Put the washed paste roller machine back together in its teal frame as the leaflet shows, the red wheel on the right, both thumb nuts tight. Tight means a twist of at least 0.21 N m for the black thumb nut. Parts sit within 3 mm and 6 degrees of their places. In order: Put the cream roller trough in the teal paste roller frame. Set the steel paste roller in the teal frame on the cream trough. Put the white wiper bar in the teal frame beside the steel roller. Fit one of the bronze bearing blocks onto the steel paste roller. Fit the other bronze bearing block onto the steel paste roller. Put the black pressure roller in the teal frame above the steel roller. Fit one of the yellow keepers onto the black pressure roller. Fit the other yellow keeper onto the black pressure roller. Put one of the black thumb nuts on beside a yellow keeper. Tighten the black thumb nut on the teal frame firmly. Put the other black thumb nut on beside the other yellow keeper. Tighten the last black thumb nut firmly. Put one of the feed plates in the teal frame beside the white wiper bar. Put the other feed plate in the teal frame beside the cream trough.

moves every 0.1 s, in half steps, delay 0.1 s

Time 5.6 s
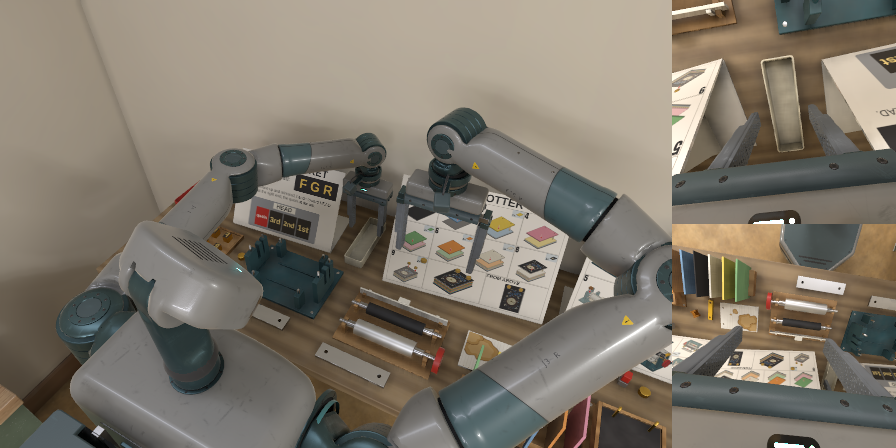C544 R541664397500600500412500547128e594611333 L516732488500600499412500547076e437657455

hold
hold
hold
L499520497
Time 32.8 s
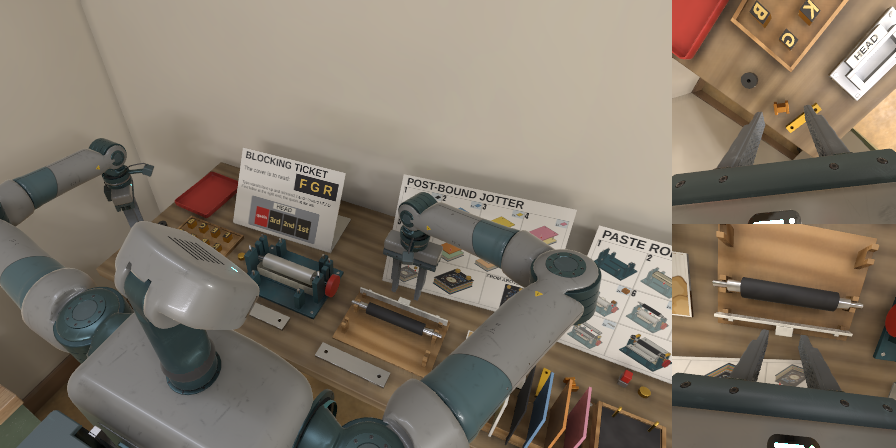C544 R538735432497600496412500547049e587650365 L348734497500600500533500406063e312657420

R501520498
R501540498
R501554496498500499500
R501550496
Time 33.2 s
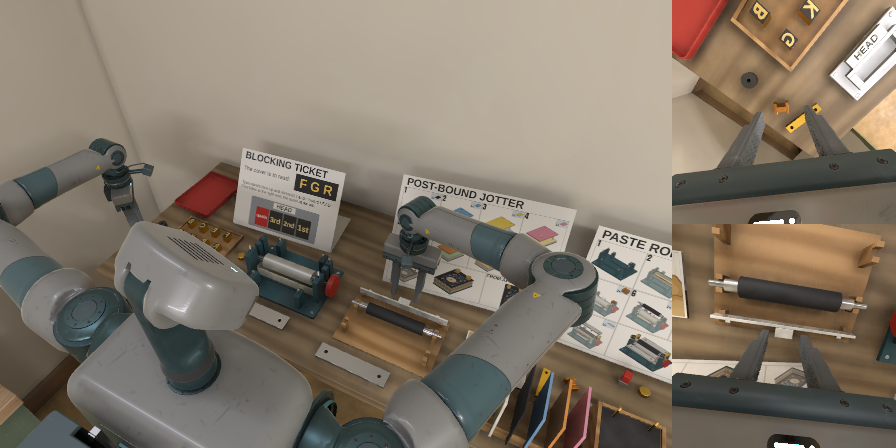C544 R538739432497600496412500547049e587651366 L348734497500600500533500406063e312657420

R501534496
hold
R501502498
hold
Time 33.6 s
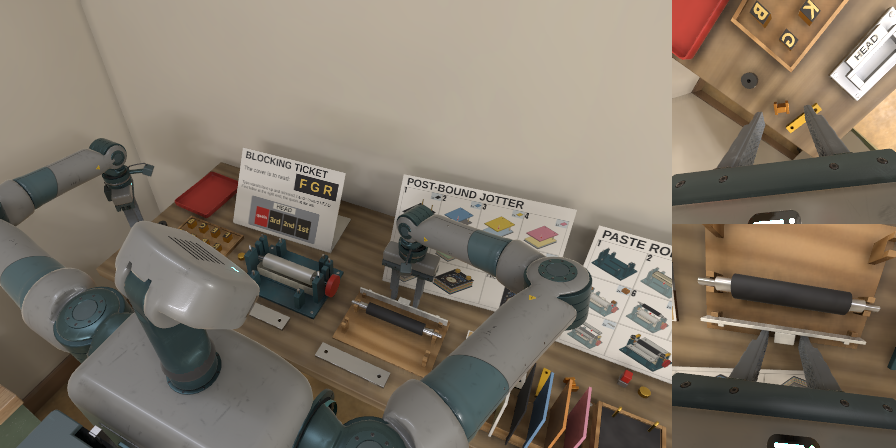C544 R538745431498600495412500547049e586655367 L348734497500600500533500406063e312657420

hold
R501498498500500500474 L501498498500500500482
hold
hold
hold
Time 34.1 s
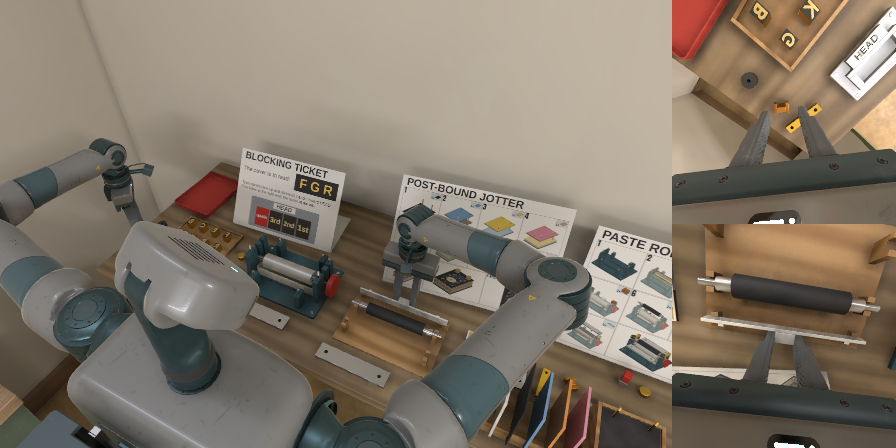C544 R538745432498600495412500547029e586656367 L348735497500600500533500406045e312657420

R501484498 L500510500500502500500
R501458498 L499532504502504501500
R498422499502500501490 L498552506502506501500
R491388501e496438499 L497560501
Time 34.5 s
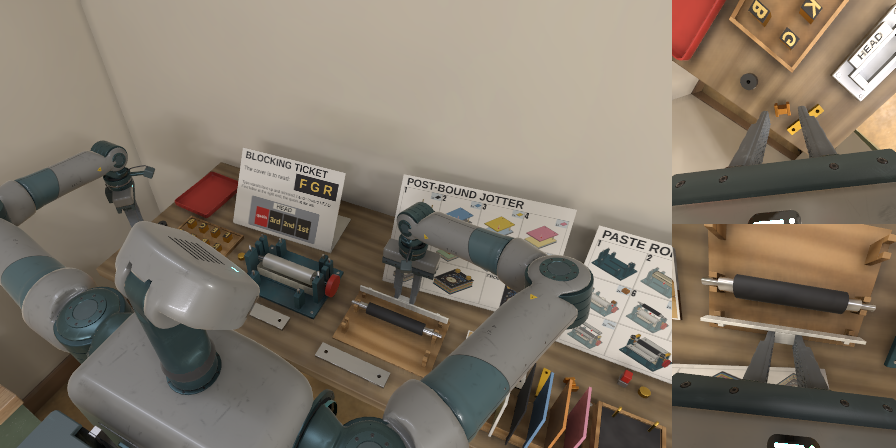C544 R538741432498600495412500547029e587654367 L348738498500600500532500405045e312658421

R472374510e481426513 L500548500
R442376523
R410400538501500498500 L501508498
R385430551 L499500497500500500500
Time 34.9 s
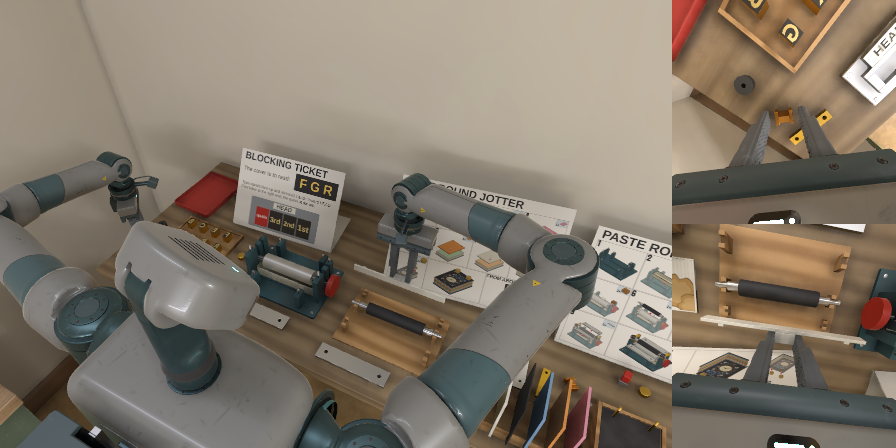C544 R532721434498600496412500547029e585643367 L348745498500600500531500405045e313659422

R370456557
R364472561503500499500 L501498498
R363476560504500499500e387488581
R363478560e380490577
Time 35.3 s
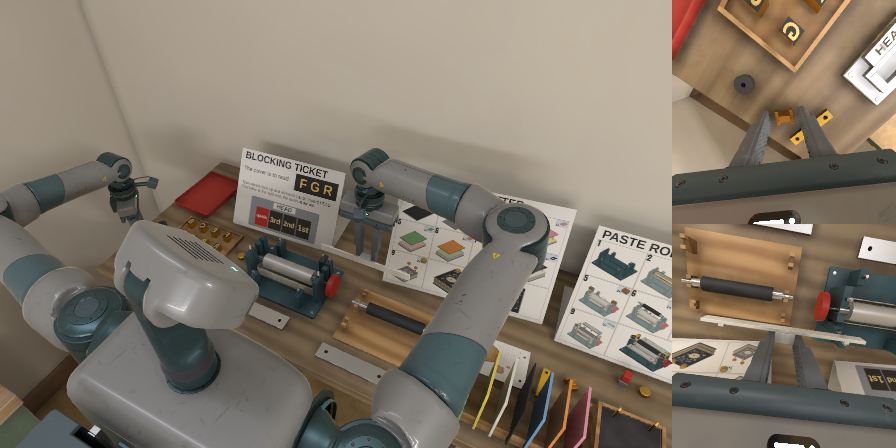C544 R510713445499600496412501547029e569638381 L347746498500600500531500405045e313659422

R361476560506500500500e373490572
R361478560e367494566
R363484560
R369496558504500499500
